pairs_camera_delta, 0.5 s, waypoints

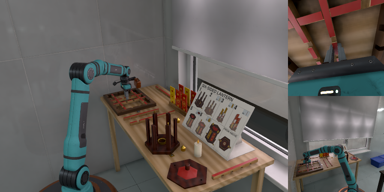R -141 13 2031, 6 92 40, -41 -34 85, 13. Base. Camera 833, -6 -92 -40

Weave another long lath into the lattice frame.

position x=+0 y=+2 z=+0 rotation rx=-0.1 ry=+0.0 rz=+0.0 grip=+17 | base forward=+0 left=+0 turn_left=+0.0
